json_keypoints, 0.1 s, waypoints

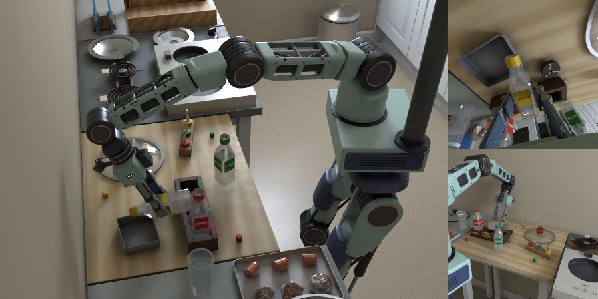R 557 219 929, -42 -3 -91, 13 -99 -2, 43. Base. Camera 378 1264 1972, 1 -77 -64, -100 -1 0
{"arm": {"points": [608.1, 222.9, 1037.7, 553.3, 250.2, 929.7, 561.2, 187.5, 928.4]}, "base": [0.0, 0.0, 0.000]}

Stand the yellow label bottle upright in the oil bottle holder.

{"arm": {"points": [608.1, 222.1, 1043.2, 554.1, 245.5, 935.2, 560.4, 192.1, 933.9]}, "base": [-0.2, 0.3, 0.000]}
